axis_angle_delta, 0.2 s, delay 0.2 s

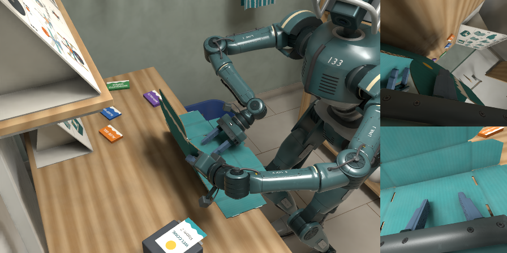R 507 -36 877, 86 0 -52, 0 -100 0, 60. L 643 104 999, 19 -93 -32, 55 -17 82, 0. Base. Camera 996 892 1840, -31 -70 -64, -91 42 -2

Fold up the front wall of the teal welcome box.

right position: -0.1 -0.2 -1.1; rotation: -0.12 0.99 -0.03 1.8
left position: -9.1 -0.1 0.0; rotation: 0.93 0.34 -0.16 6.6; gripper: 0.1
base: 0.0 0.0 0.0
